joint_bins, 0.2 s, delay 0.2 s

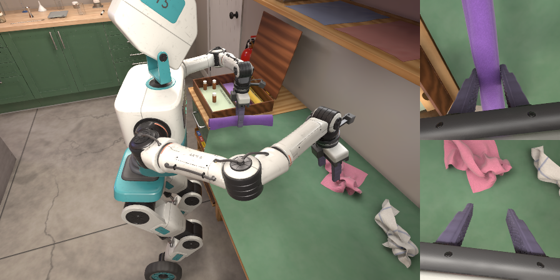R joints 105 38 -97 76 -87 75 -157, 638 -218 159, 35 11 -93, 28 -96 -1, 63. L joints 86 41 -74 119 93 -103 81, 378 150 101, 0 0 -100, 7 -100 0, 38. Torso joints 282. Base. Camera 215 -790 812, 2 75 -66, 100 -4 -1

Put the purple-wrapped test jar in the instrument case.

127 128 128 129 127 128 128 125 139 140 119 121 133 131 85 67 130 128 128 128
